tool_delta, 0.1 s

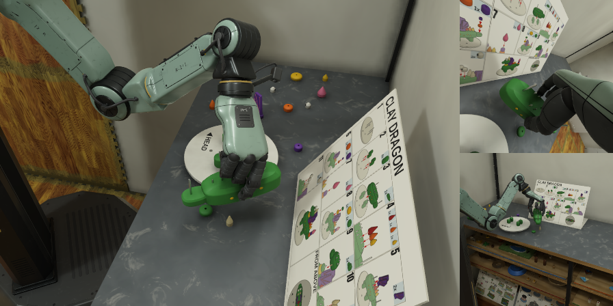R 8 602 552, -24 97 -8, 30 -1 -95, 32, tips 22 22 149, 23 92 150, 8 54 76, -14 52 67. Base. Camera 715, 0 69 72, 100 1 0

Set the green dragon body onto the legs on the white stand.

R510452494493500467485t504541487i504458487m500500500r500500500 B500500500
